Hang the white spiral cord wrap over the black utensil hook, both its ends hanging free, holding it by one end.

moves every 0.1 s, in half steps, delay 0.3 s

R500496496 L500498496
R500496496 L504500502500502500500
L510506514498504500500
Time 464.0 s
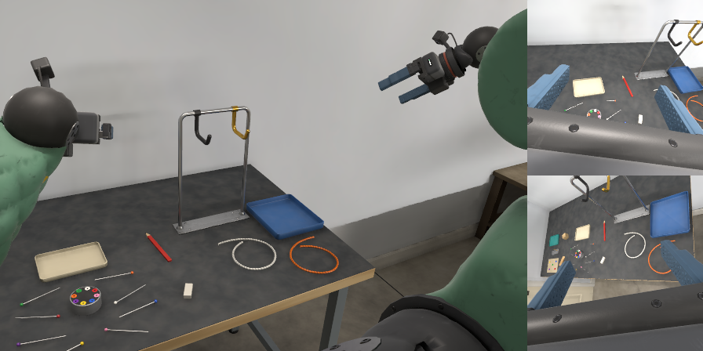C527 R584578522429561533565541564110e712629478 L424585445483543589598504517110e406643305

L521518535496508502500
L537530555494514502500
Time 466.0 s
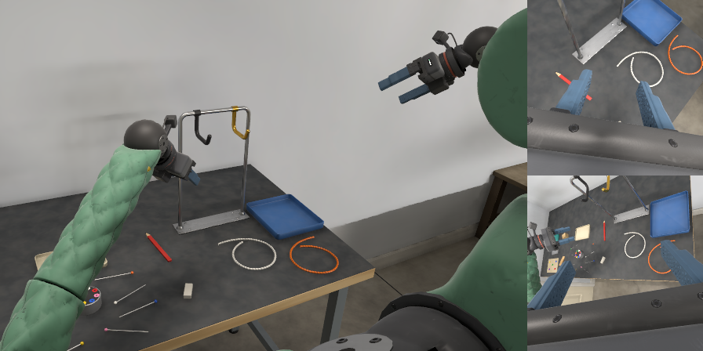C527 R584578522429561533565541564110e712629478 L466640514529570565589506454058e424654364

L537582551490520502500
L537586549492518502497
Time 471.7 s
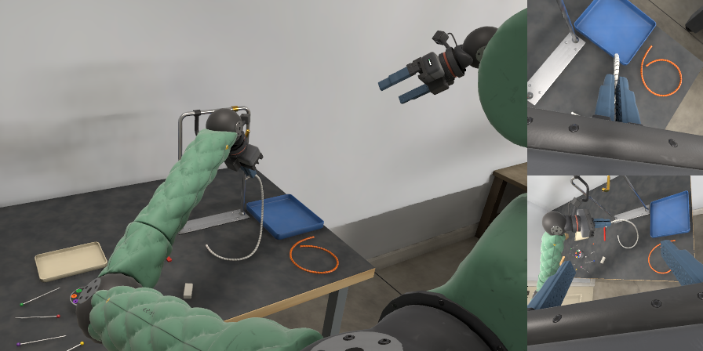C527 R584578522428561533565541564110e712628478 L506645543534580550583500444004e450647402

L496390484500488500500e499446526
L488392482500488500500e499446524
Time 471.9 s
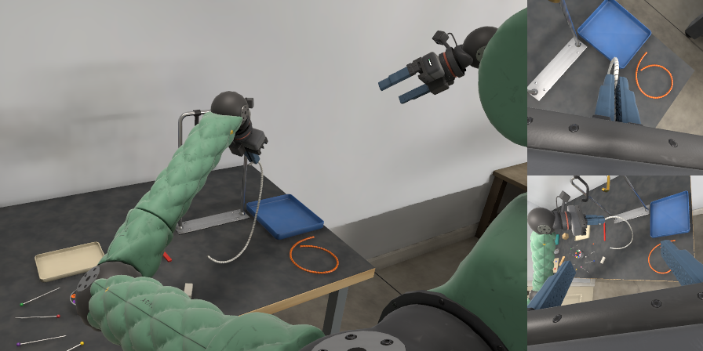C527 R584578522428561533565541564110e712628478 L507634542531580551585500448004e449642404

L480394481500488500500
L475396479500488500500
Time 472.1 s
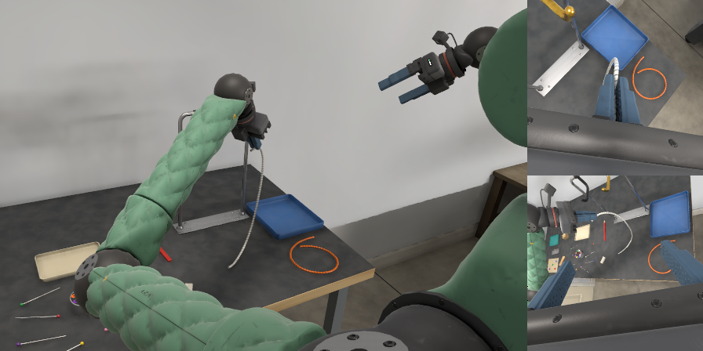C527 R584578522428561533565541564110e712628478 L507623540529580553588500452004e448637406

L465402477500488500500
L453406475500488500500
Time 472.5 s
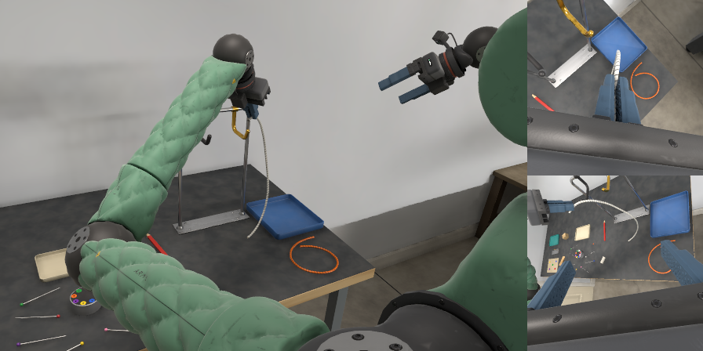C527 R584578522428561533565541564110e712628478 L503601536524580555592500460004e445625408

L451450477500496500500
L459466479500496500500
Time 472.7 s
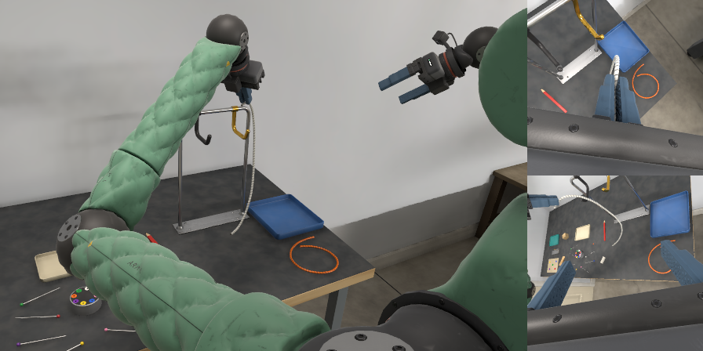C527 R584578522428561533565541564110e712628478 L497591534521580556593500464004e442619408

L468478485
L480486489
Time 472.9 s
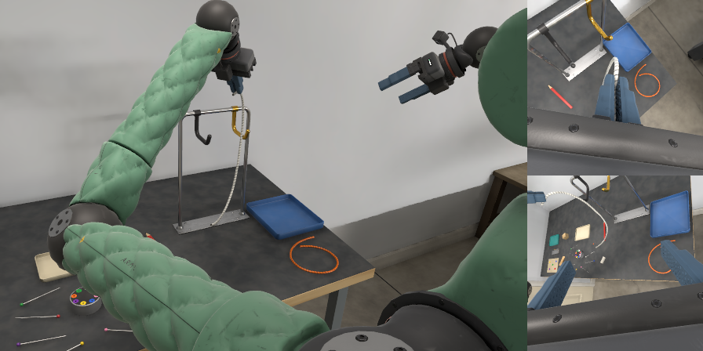C527 R583578522429561533565541564110e712628478 L492585532520580556594500466004e440615407

L492492492
hold
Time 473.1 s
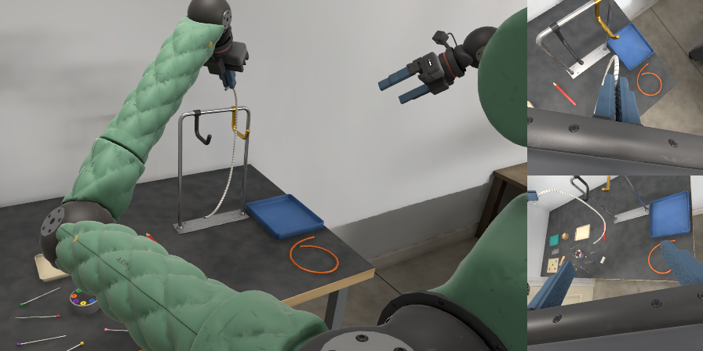C527 R584578522429561533565541564110e712628478 L488582530520580556594500467004e438614406

L500496496
hold
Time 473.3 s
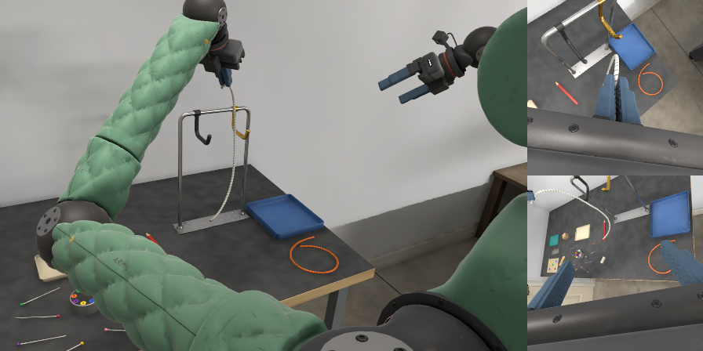C527 R584578522429561533565541564110e712628478 L486582529520580556594500467004e437613405

hold
hold
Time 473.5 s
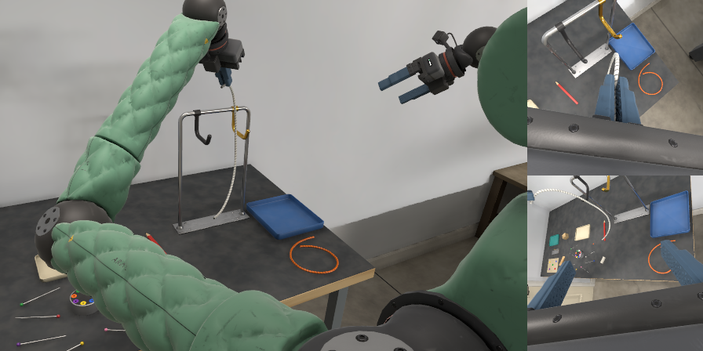C527 R584578522428561533565541564110e712628478 L486581529520580556594500467004e437613405

hold
hold
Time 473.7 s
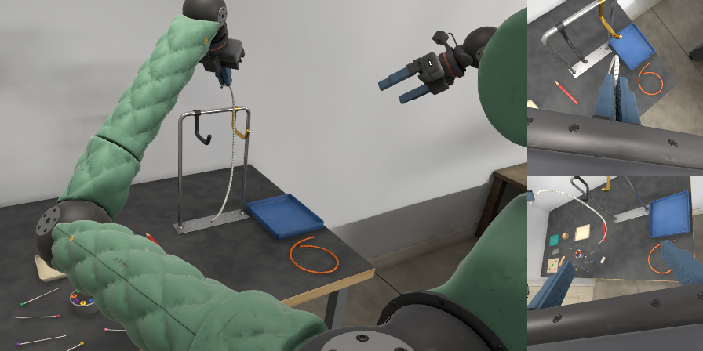C527 R584578522428561533565541564110e712628478 L486581529520580556594500467004e437613405

hold
hold
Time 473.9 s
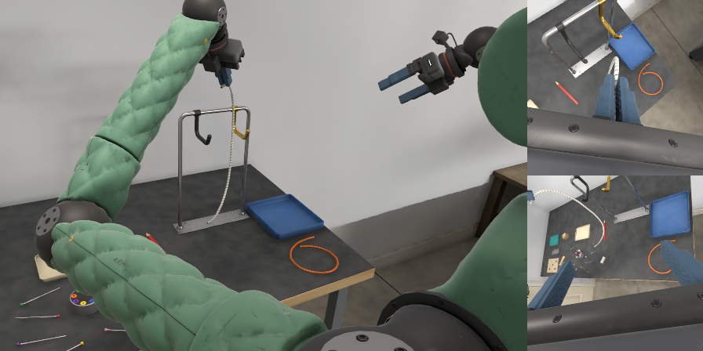C527 R583578522428561533565541564110e712628478 L486581529520580556594500467004e437613404

hold
hold
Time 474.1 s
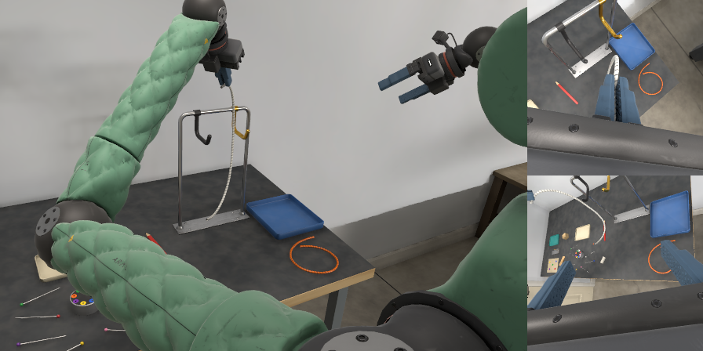C527 R583578522428561533565541564110e712628478 L486581529520580556594500467004e437613404

hold
hold
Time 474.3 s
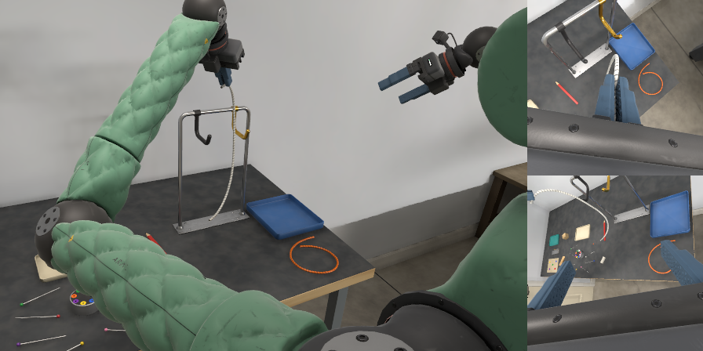C527 R584578522428561533565541564110e712628478 L486581529520580556594500467004e437613404

hold
hold
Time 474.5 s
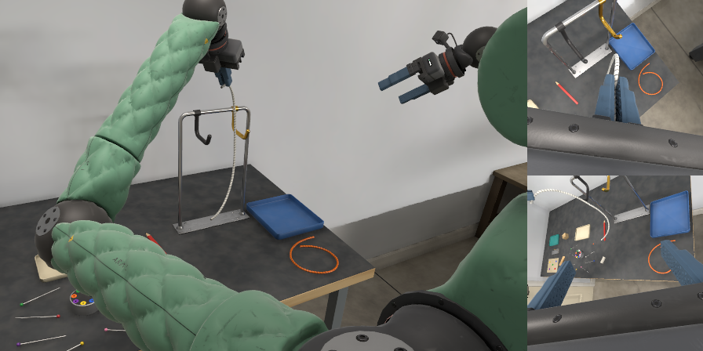C527 R584578522428561533565541564110e712628478 L486581529520580556594500467004e437613405

hold
hold
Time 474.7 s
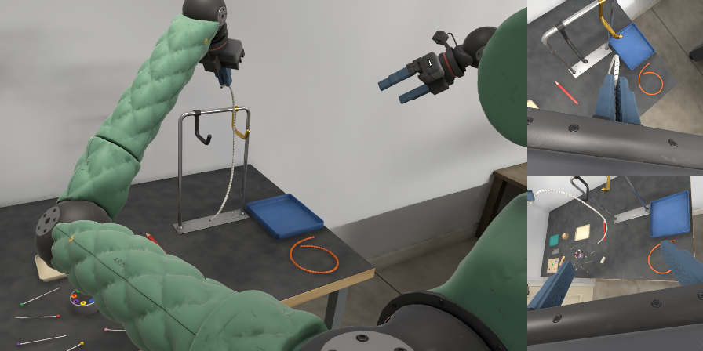C527 R584578522428561533565541564110e712628478 L486581529520580556594500467004e437613405

hold
hold
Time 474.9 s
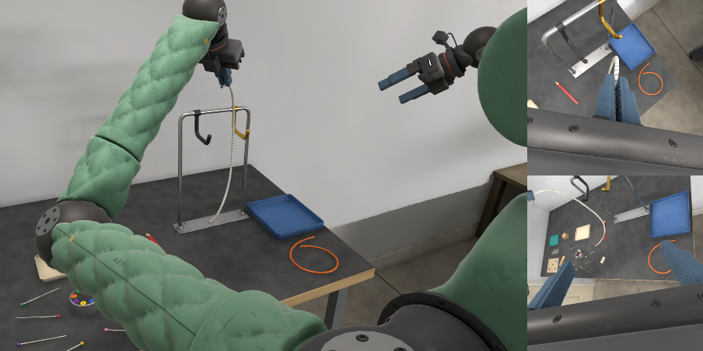C527 R584578522428561533565541564110e712628478 L486581529520580556594500467004e437613405

hold
hold
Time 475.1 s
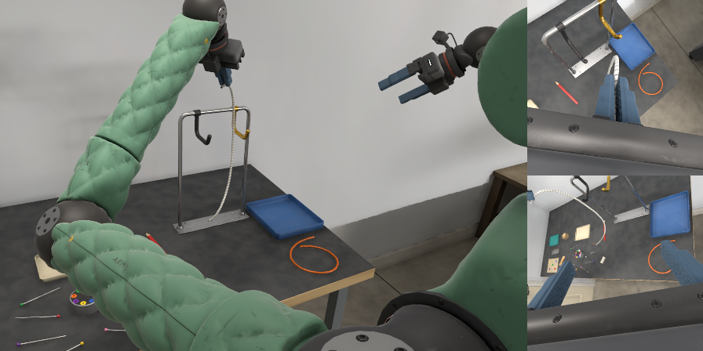C527 R584578522428561533565541564110e712628478 L486581529520580556594500467004e437613405

hold
hold
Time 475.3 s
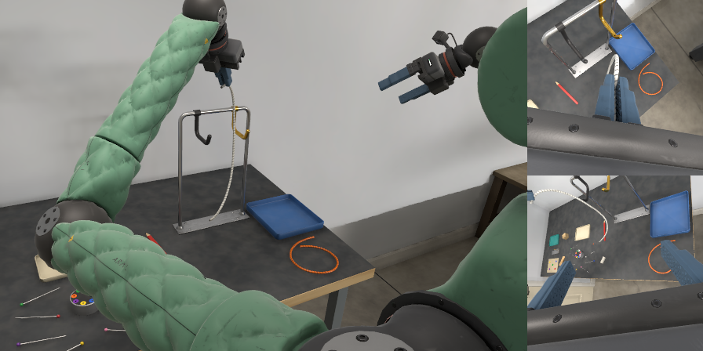C527 R584578522428561533565541564110e712628478 L486581529520580556594500467004e437613405

hold
hold
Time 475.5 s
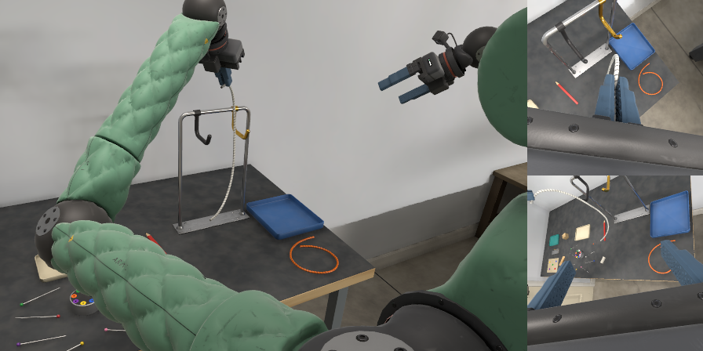C527 R584578522428561533565541564110e712628478 L486581529520580556594500467004e437613405

hold
hold
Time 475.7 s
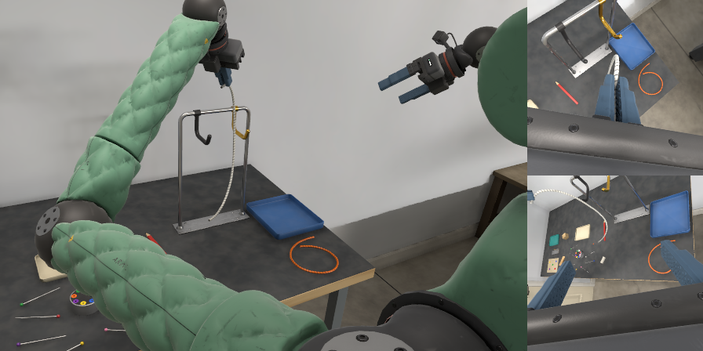C527 R584578522428561533565541564110e712628478 L486581529520580556594500467004e437613405

hold
hold
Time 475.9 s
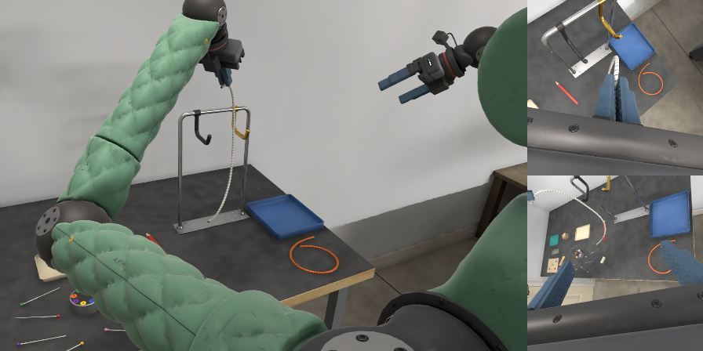C527 R584578522428561533565541564110e712628478 L486581529520580556594500467004e437613405

hold
hold
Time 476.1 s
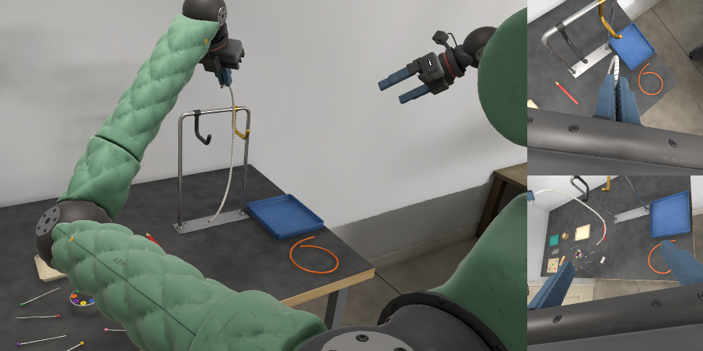C527 R584578522428561533565541564110e712628478 L486581529520580556594500467004e437613405

hold
hold
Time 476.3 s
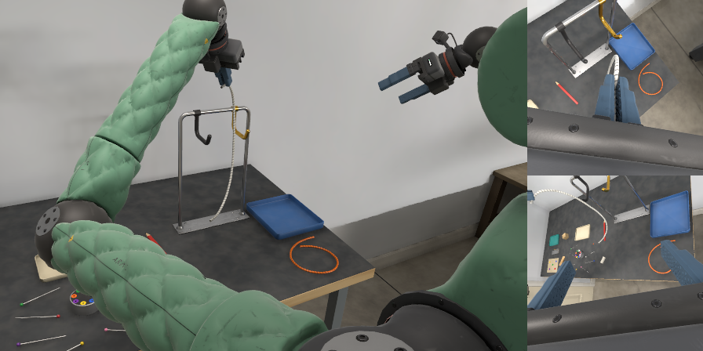C527 R584578522428561533565541564110e712628478 L486581529520580556594500467004e437613405

L496498504
L490498514
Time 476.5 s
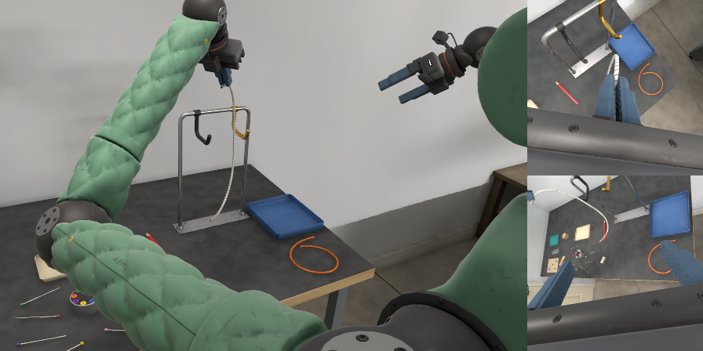C527 R584578522428561533565541564110e712628478 L486581529520580556594500467004e437613405

L479498529
L471500543
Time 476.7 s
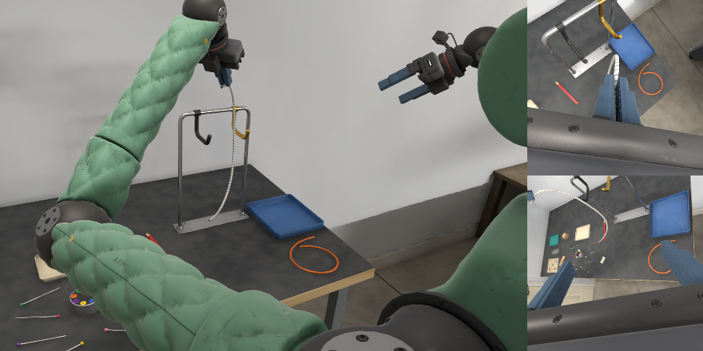C527 R584578522428561533565541564110e712628478 L486581530520580556594500467004e437613405

L453502555
L434502556e523482523
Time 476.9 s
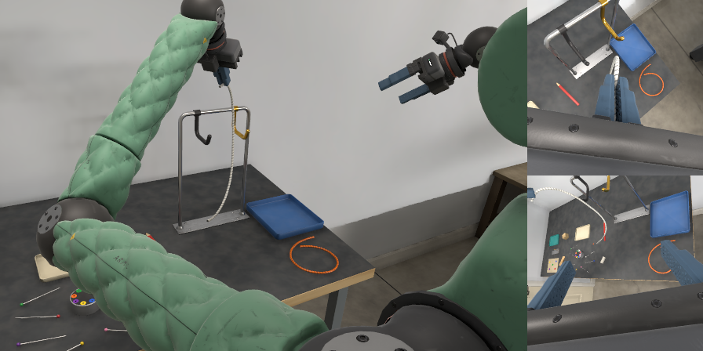C527 R584578522429561533565541564110e712628478 L484582532520580556594500467004e437612405

L415504534506502496500
L404508503510504492500
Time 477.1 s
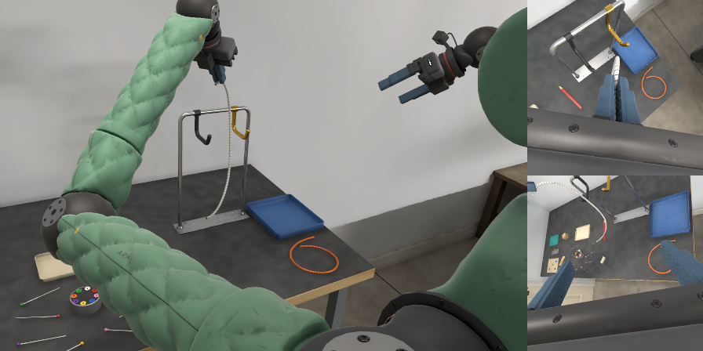C527 R584578522429561533565541564110e712628478 L481582538520580556594500467004e438610407

L399512471514504492500
L407516454514504492500
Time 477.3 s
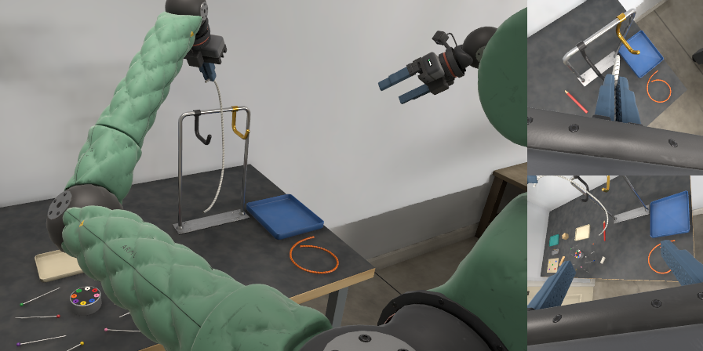C527 R584578522428561533565541564110e712628478 L473583544520580556594499467004e440608409

R500496494 L415528448514506490500e469558451
L423538452514508488500e477564453
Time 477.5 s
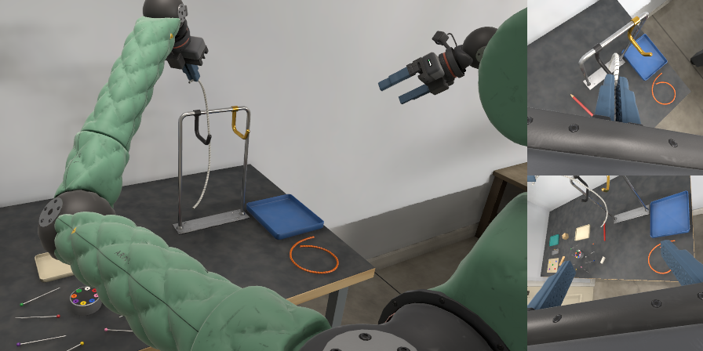C527 R584578522428561533565541564110e712628478 L462584543524577559594498465004e437609406

L429550458514508486500e483568454
L433558462516508486500e489570454
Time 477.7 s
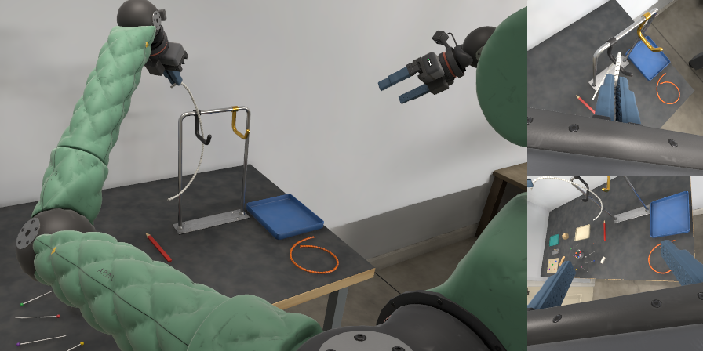C527 R583578522429561533565541564110e712628478 L452587538527573563593497463004e432614399

L439570466518508486500e495576454
R500496496 L445576471518508486500e503576460
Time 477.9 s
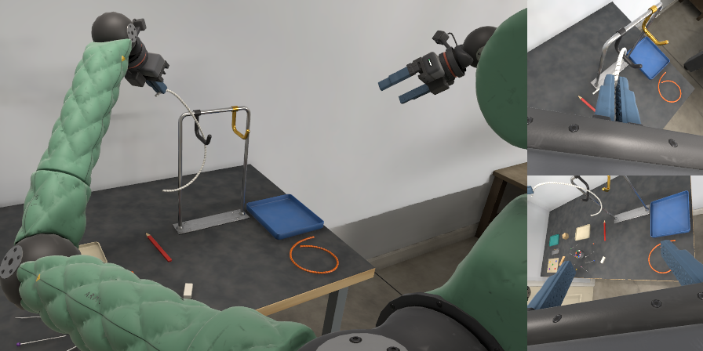C527 R583578522429561533565541564110e712628478 L445591533532568566592495460004e428622393

L455584475518508486500e513578466
L462586481516508486500e521572473
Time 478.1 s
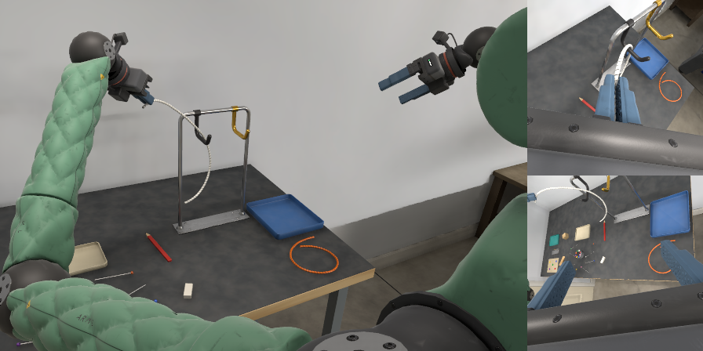C527 R584578522428561533565541564110e712629478 L438599530537562569590493457004e426629386

L474590485516508486500e527570481
L482598490518510486500e534572485
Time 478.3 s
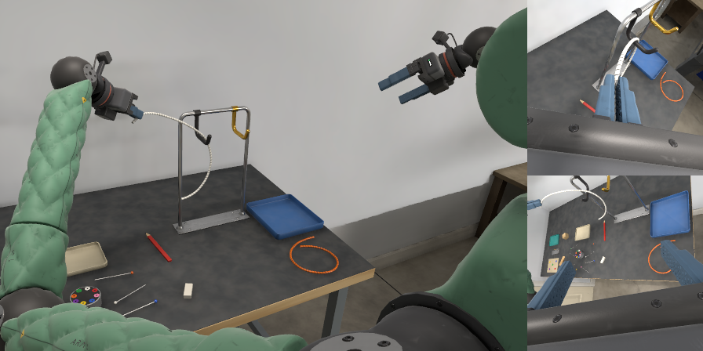C527 R584578522428561533565541564110e712629478 L432608527542556571588492454004e426638380

L492598496518508486500e540568493
R500496496 L500596502516508486500e546560501
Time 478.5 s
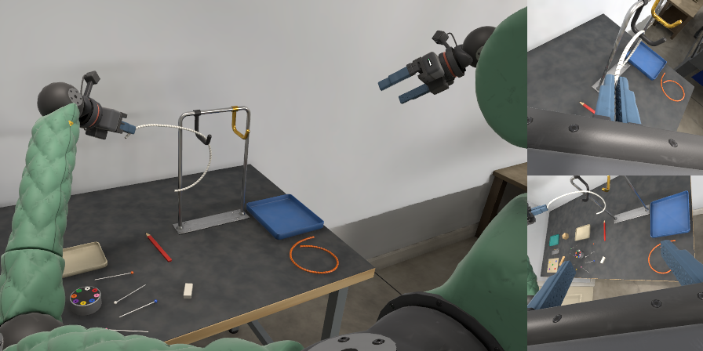C527 R583578522428561533565541564110e712629478 L428617525547549573586490451004e427646376

L512596506516508486500e552556509
L520594513518508486500e556552517
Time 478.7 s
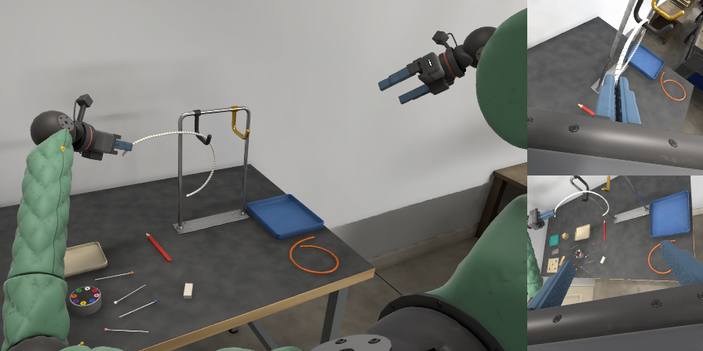C527 R584578522428561533565541564110e712629478 L427628525552541575584489447004e430655373

L528594517518508486500e561548526
L535586521518508486500e563540534
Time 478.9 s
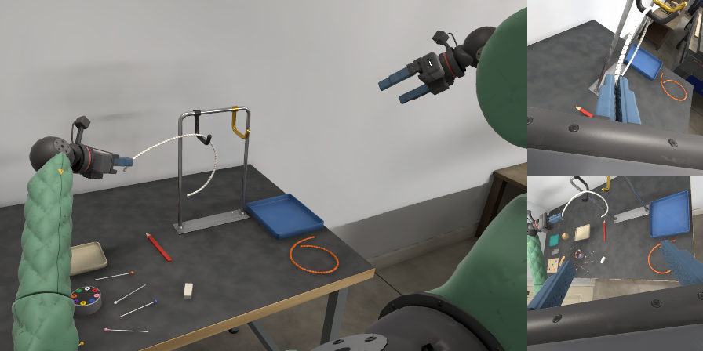C527 R584578522429561533565541564110e712629478 L427639525557534575582488444004e434662371

L545582527518508486500e567532542
L551578531516508486500e567522550
